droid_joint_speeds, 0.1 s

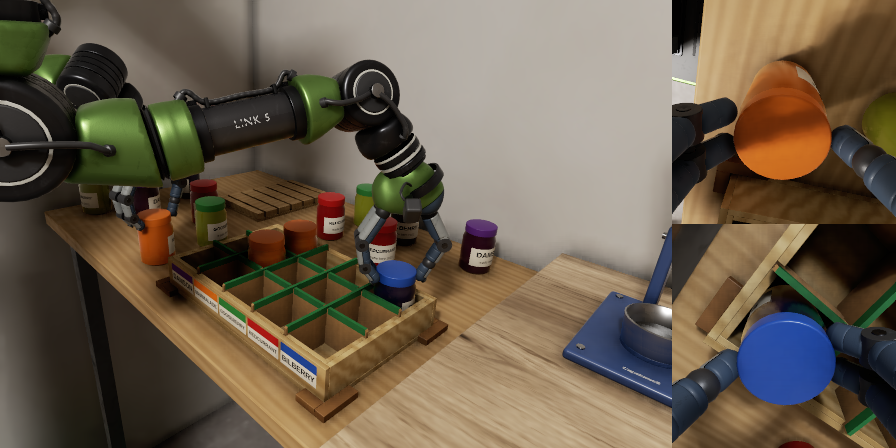R joints 20 -8 109 -17 -65 -153, 436 -379 94, -1 1 -100, -71 70 1, 48, tips 0 -33 145, 12 32 146, -12 33 147. L joints -56 -21 119 -37 -81 -113, 286 31 88, 0 0 -100, 98 18 0, 54, tips 0 36 145, 12 -35 147, -12 -35 147. Torso joints 786. Base. Camera -22 -689 380, 67 63 -38, 70 -71 5

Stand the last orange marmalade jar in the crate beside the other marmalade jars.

[0.00, 0.00, 0.05, 0.01, -0.05, -0.02, 0.60, 0.000, -0.017, 0.001, 0.000, 0.010, 0.000, 0.000, 0.010, 0.000, 0.00, 0.00, 0.00, 0.00, 0.00, 0.00, 0.71, 0.000, 0.015, 0.011, 0.000, 0.003, 0.011, 0.000, 0.003, 0.011, 0.000, 0.000, 0.000, 0.00]
